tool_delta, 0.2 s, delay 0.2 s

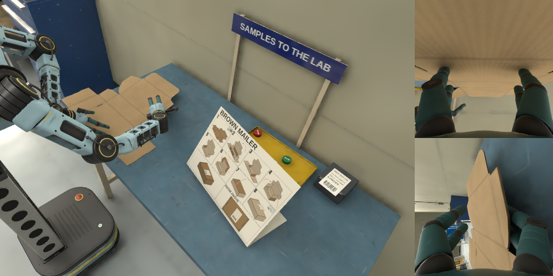R -191 891 1023, -20 35 91, 28 92 -29, 59, tips 18 -38 131, 19 38 131, -19 42 131, -19 -38 131. L -457 930 925, 52 69 50, -71 1 71, 112, tips 17 67 131, 19 -66 132, -19 -66 131, -19 66 131. Base. Camera 956, 4 73 68, 100 -6 0

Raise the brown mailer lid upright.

R478456485523499469499t500499499i500500500m500491500r500500499 L504500505499500502500t505497501i500500499m500500500 B500500500
